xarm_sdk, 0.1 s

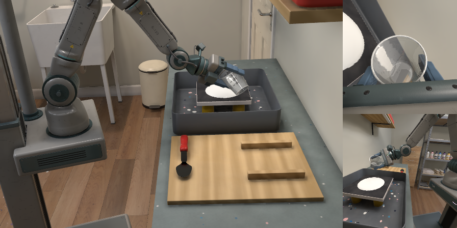R 652 -122 170, 89 -14 -44, 31 -52 79, 69. Base. Camera 96 -1356 734, 22 86 -46, 96 -28 -6
arm.set_servo_cartesian([652.5, -121.8, 169.8, 119.1, -24.6, 67.7])
arm.set_gripper_position(537)
base.move(0.0, 0.0, 0.0)

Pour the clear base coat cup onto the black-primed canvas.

arm.set_servo_cartesian([633.9, -156.9, 169.7, 120.8, -30.4, 59.9])
arm.set_gripper_position(525)
